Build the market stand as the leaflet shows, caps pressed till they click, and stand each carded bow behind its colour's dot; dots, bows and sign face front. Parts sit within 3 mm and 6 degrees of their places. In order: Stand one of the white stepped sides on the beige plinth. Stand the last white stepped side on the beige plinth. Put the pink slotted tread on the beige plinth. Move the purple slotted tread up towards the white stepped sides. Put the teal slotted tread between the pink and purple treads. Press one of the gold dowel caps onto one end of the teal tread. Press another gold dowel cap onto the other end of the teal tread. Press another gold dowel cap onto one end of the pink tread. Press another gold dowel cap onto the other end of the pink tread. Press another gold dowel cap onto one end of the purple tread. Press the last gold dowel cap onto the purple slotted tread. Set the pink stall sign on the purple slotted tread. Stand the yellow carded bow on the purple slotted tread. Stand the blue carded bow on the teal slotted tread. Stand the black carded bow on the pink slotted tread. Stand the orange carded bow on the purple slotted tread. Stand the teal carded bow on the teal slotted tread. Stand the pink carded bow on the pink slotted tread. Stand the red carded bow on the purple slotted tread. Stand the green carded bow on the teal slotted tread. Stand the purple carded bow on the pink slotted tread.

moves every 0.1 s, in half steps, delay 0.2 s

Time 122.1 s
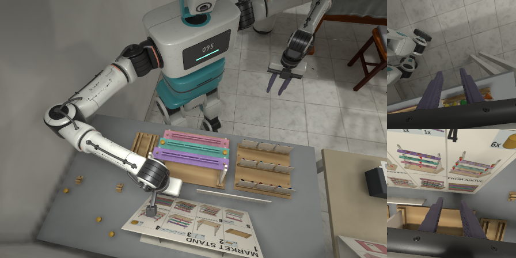C562 R471694285500600499404501527040e411622323 L591684390500600500593500465040e628609459

B500500435
B500500440
B500500446
B500500452
B500500459
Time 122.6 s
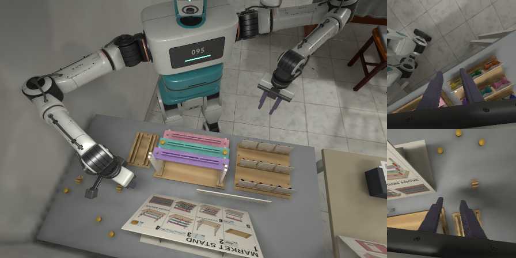C562 R435694296500600499414501551040e385622349 L577684368500600500581500442040e630609423

R502500499 B500500466
B500500474
L502500501 B500500482
B500500490
R502500499
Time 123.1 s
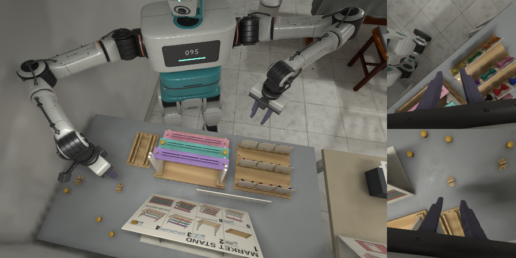C562 R418694305500600499422501562040e374622366 L568684357500600500573500431040e628609403

hold
hold
hold
R498512480500494500503
R500524456500488500500
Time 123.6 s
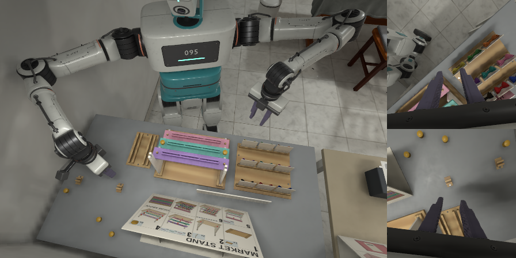C562 R417694306500600499422500563040e373622368 L567684357500600500572500431040e627609401

R500534434497484503500
R497542418493480504500
R496544412486478508500
R494542414477478513500e531508468
R495536423471480515500
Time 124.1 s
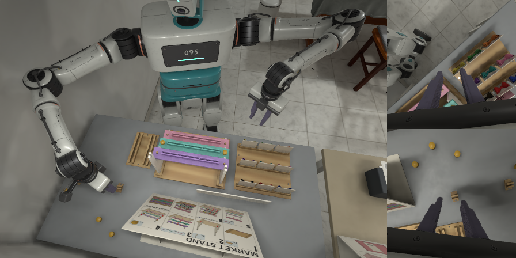C562 R416702290498600496414500551043e380625359 L567684357500600500572500431040e627609401

R496530426468482513500
R497534422470482511500
R498540413474480510500
R498542411481478507500
R499540417490478503500
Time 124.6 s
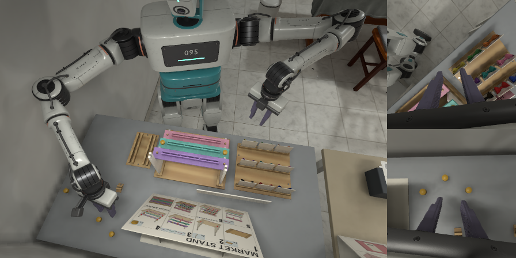C562 R415713268490595470406500534043e387629353 L567684357500600500572500431040e627609401

R500532435494482500500
R500522456496488499500
R500510479
R500502494
hold
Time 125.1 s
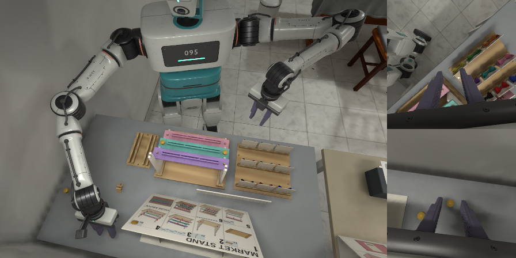C562 R415721251493593463402501519043e398637345 L567684357500600500572500431040e627609401

hold
R500522500
R499542498e515514494
R500546500
R500538500
R500522500
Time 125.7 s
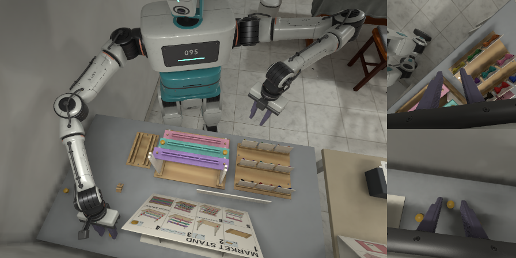C562 R415726250493592463402501519043e400639344 L567684357500600500572500431040e627609401

R500506500
R500500500
R500500500501500502460
R500500500501500502460
R500498500500500500460
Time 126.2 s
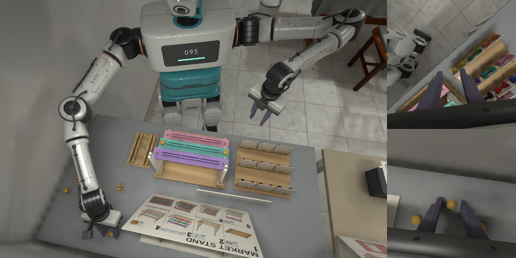C562 R415731250493592462402500519043e402642344 L567684357500600500572500431040e627609401

R498500501500500500472
hold
hold
R502496499
R502474499
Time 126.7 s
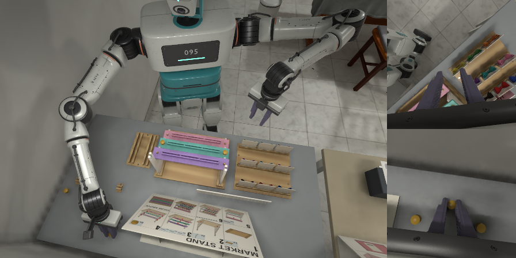C562 R415731250493592463402500519019e402642343 L567684357500600500572500431040e627609401

R503450503500498500500
R516428514502494499500
R532412524502490499500
R542406532500488500500e468446518 Le500502500
R545408535500488500500e472450518
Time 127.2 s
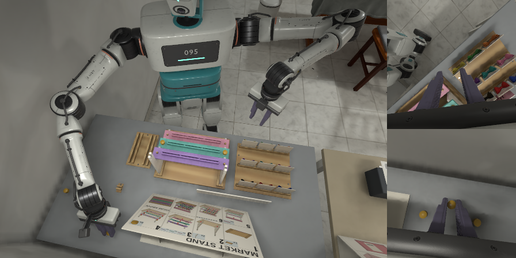C562 R417719252494592462401500516019e398637345 L567684357500600500572500431040e627609401

R548410536502488499500e478454519
R548410536502486499500e485454515
R548408536502486499500
R548410536502486499500
R545416535502486499500
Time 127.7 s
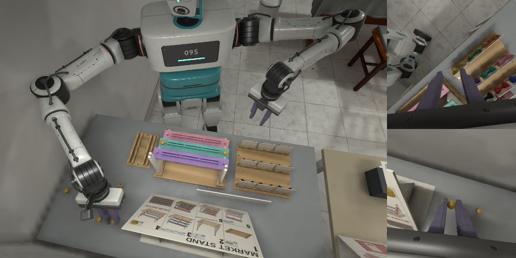C562 R430693262498592461400500504019e391623350 L567684357500600500572500431040e627609401

R543426534502488499500
R537450529502490499500
R534476526500490500500
R547496532500486500500
R561506545500482500500e504492499
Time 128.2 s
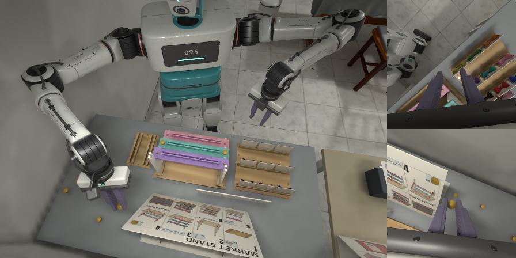C562 R442674271503592462400500492019e390615352 L567684357500600500572500431040e627609401

R577514557502480499500
R585516563502478499500
R588516567500474500500
R588516567500474500500e521496486
R588516567502474499500e530494481
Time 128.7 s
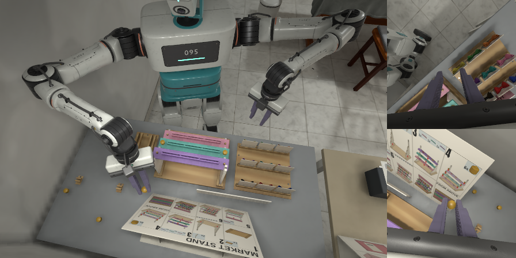C562 R461676286510593463404499473019e391614351 L567684357500600500572500431040e627609401

R588516569502474499500e534494480
R588516569501476498500
R588514567499476498500
R588516567500474500500
R588516567500474500500
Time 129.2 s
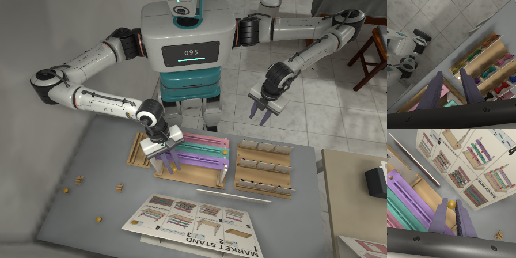C562 R486681304518592467413500451019e400613346 L567684357500600500572500431040e627609401

R588516567502476499500e564496476
R586518567502476499500e569496478
R583524566500474500500e571504480
R580528562499476498500e570512482
R567528552501482498500
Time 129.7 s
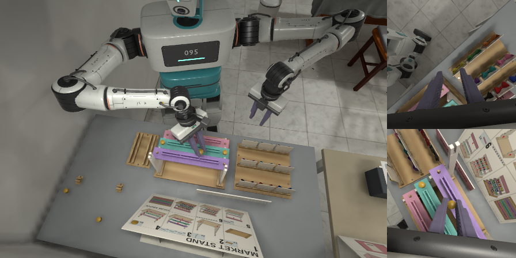C562 R510686323525593472427499431019e417612339 L567684357500600500572500431040e627609401

R551526540502486499500
R540524532500488500500
R540524530499488498500
R545532535499486498500
R548540538500486500500
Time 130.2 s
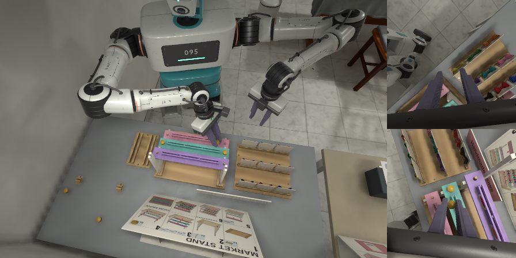C562 R526693335529593477439499421019e434616335 L567684357500600500572500431040e627609401

R540538530500488500500
R526534520500492500500
R516540512499494498500
R511548509
R508546506
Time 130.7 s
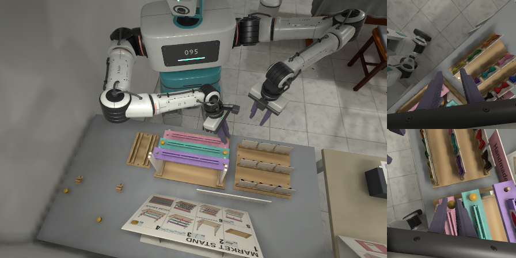C562 R537703343532593480448499415019e445622335 L567684357500600500572500431040e627609401

R502540501500500500500
R500522500
hold
R501500502
hold
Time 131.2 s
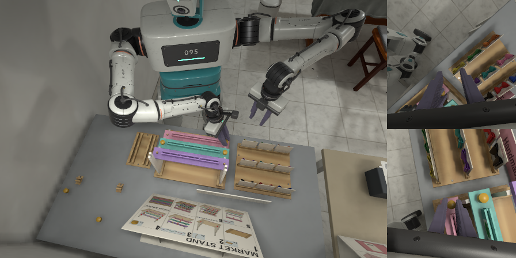C562 R538713344532592480449499414019e448629335 L567684357500600500572500431040e627609401

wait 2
R500502500
R499504498
R499506498
R500508500
R500510500
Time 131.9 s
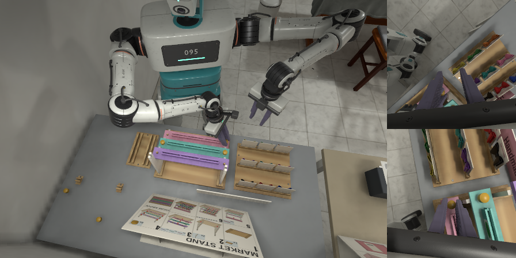C562 R538713344532593480449499414019e448629335 L567684357500600500572500431040e627609401

R500512500
R498512501
R498512501
R499510498
R498512499
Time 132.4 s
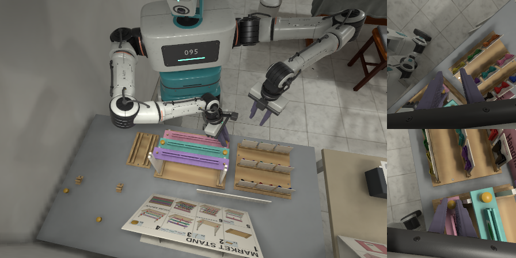C562 R538716345532592480449500414019e449631335 L567684357500600500572500431040e627609401

R498516499501500502500
R496520499
R496524499
R495528497
R493532498
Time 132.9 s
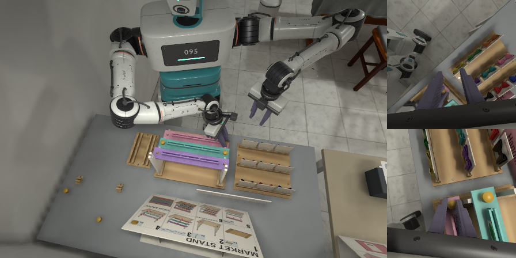C562 R538717344533592480449499414019e448631335 L567684357500600500572500431040e627609401

R499502498501500502500
hold
hold
hold
hold
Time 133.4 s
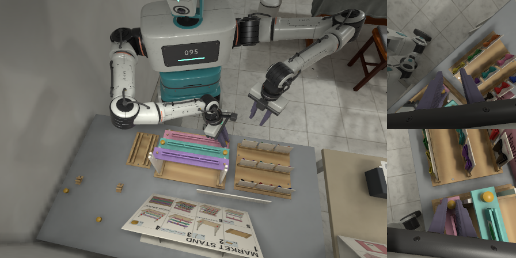C562 R538717344533592480449500414019e448631335 L567684357500600500572500431040e627609401

hold
R500500500
hold
hold
hold
R500500500500500500510
R500500500500500500507
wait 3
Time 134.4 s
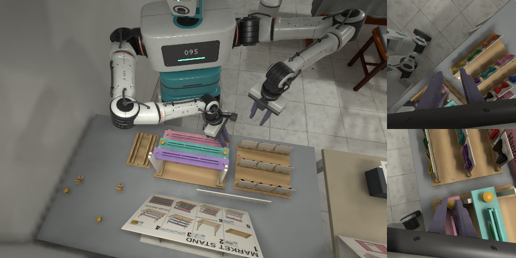C562 R538717344533592480449500414024e448631335 L567684357500600500572500431040e627609401

hold
R500492500
R500470500501500502500
R498446501501500502516
R496424499
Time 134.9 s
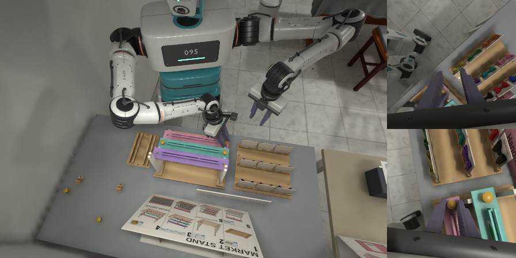C562 R538716344533592480449500414026e448631335 L567684357500600500572500431040e627609401

R493420498500504500500
R488438495500506500500
R477458494502510501500
R463468488502518501500
R449470483500524500500
